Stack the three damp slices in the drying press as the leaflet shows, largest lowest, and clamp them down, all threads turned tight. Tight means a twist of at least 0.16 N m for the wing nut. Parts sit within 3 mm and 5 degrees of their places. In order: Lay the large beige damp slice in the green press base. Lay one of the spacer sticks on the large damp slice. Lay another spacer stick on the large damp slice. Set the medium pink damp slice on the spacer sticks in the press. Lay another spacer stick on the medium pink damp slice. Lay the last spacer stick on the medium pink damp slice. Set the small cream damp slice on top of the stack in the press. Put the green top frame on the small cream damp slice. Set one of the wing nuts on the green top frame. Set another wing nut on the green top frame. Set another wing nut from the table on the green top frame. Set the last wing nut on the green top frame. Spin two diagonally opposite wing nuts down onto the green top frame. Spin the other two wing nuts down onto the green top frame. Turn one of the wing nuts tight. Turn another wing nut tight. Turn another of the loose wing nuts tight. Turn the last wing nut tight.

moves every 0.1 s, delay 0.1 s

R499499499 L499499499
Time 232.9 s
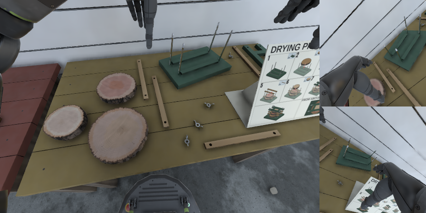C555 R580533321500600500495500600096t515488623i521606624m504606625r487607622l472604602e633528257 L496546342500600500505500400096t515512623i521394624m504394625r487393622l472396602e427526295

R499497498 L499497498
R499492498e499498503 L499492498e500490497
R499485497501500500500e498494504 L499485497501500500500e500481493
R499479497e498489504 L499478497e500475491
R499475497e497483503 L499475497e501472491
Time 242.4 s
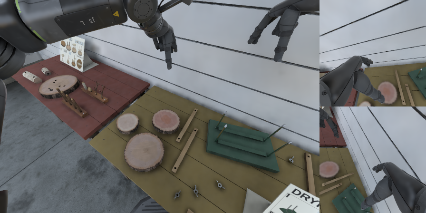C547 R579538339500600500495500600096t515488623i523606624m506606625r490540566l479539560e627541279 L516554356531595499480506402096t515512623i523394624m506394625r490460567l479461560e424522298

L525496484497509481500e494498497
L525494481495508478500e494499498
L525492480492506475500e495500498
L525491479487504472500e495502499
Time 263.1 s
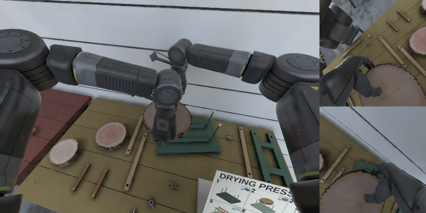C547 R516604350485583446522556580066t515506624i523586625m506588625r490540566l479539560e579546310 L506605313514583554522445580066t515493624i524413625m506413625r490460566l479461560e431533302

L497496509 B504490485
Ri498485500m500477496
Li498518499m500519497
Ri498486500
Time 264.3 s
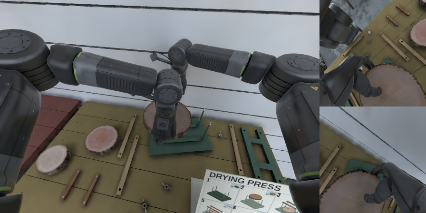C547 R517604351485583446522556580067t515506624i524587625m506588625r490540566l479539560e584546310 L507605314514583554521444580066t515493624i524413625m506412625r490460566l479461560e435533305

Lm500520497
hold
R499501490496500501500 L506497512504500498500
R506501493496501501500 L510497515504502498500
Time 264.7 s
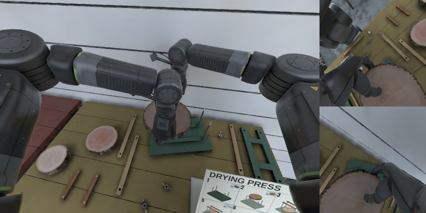C547 R517604351485583446522556580067t515506624i524587625m506588625r490540566l479539560e583546310 L507605314514583554521444580066t515493624i524413625m506412625r490460566l479461560e435533305

R518502498496504501500 L519498521504505498500
R528503502496506501500 L526499526504507498500
R534508504496507501500m500475494 L532503528504508498500
R533513504496507502500m500474494 L532509528504508499500
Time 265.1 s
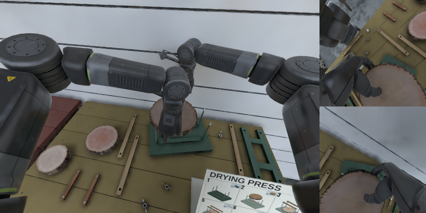C547 R527605355481583447528556578066t515506624i524587625m506588625r490540566l479539560e588547309 L514606319518583552527445579066t515493624i524412625m506412625r490460566l479461560e440535306

R525523501497506502500 L526519525505507498500e525513503
R515532497497504501500 L519528521505505498500
R504543493i499486500e500519500 L510537515
R495548491e497522501 L505544511e508532504
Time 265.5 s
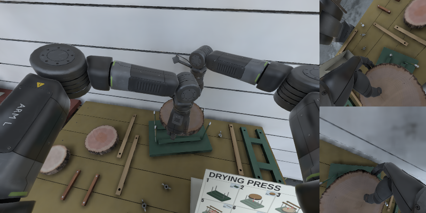C547 R538614359477583449534556575066t515506624i524587625m506588625r490540566l479539560e594551307 L522616324522583550534445576066t515493624i524412625m506412625r490460566l479461560e449540307

R492553489i499487500e494525502 L502548510e503543501
R492556488e492530502 L502551509m500521496e500555500
R492548489e491525501 L503542509e501547498
R492543488 L503537509e500544495
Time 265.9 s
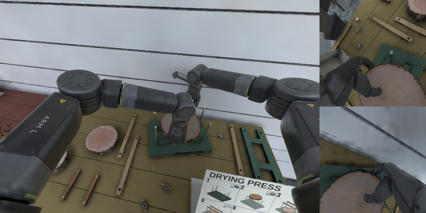C547 R538634360477583449535556575066t515506624i524587626m507588625r490540566l479539560e593560307 L523636325523583550534445576066t515493624i524413625m506412625r490460566l479461560e451556308

R492532488 L503526509
R492522488i498487499 L502517509
R491513489 L502507509
Rm499474495
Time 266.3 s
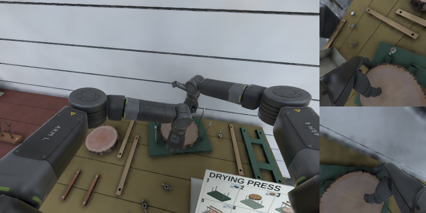C547 R539646359477583449535556575066t515506624i524586625m507588625r490540566l479539560e591566307 L522647325523583551534445576066t515493624i524413625m506412625r490460566l479461560e452570306

R492502489
Ri498488500
Ri498489500
hold
R491502489i499489500m500475495 L503496510
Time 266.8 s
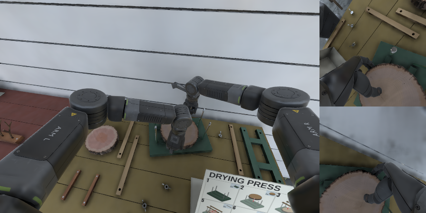C547 R539646359477583449535556575066t515506624i523586625m506587625r490540566l479539560e590567307 L522648325523583551534444576066t515493624i524413625m506413625r490460566l479461560e452570306

R491504489 L502497510
R490507489 L502498510
R490510489 L502499510
R490511489i499489500 L502501510
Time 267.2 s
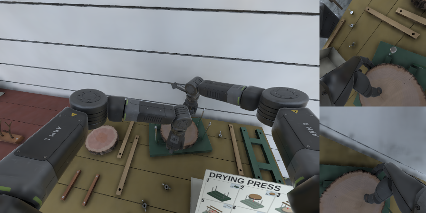C547 R538647359477583449535556575066t515506624i523587625m506587625r490540566l479539560e590568307 L522649325523583551534445576066t515493624i524413625m506412625r490460566l479461560e452571306

R491510489 L502502510
R491507489 L503502510
R491505489 L503502509e500508498
R491505488 L503501509e500509498
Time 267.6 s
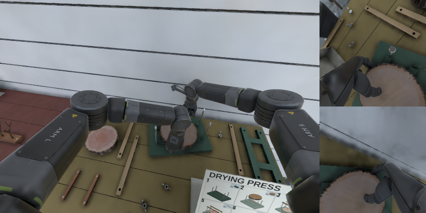C547 R538651360477583449535556575066t515506624i523587626m506587625r490540566l479539560e589570307 L522651325523583551534445576066t515493624i524413625m506413625r490460566l479461560e452572306

L503500510e500508498
L503500511m500518497e500507498
Ri499490500m500476495 Li498516499
Li498515499m500517498
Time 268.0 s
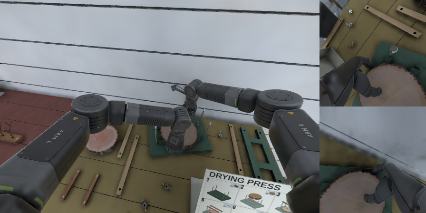C547 R538651360477583450535555576065t515506624i523586626m506587625r490540566l479539560e589570308 L522651325523583550534445576063t515493624i524415625m506415624r490460566l479461560e452575306

Ri500491499 Li498514499
Li499513499m500516499
Lm500515499
R491504488m500477496 L502499510i499512499
R492504489496499502500i499492500 L502500508504500498500i498512500m500514500
R493504491497500501500 L501501507503500498500i498511500
R494503494498500501500 L500502505502500499500m500513500
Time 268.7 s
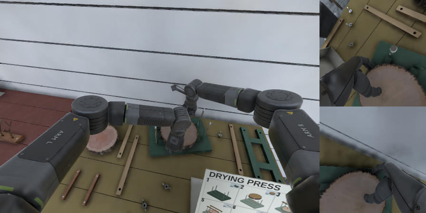C547 R538651361477583450535555576065t515506624i524586625m506586625r490540566l479539560e589570308 L522652325523584550534445576063t515493624i524416625m506416625r490460566l479461560e451576306

R495503496498500500500i499493501 L499502503i499509500m500511500
R496502497i499495501m500480497 L499503501502500499500i499507500m500509500
R497501498498499500500i499497501m500482497 L498502500501500499500i500504500m500507500
R497499499i499499500m500484497 L497500498i500502500m500504500
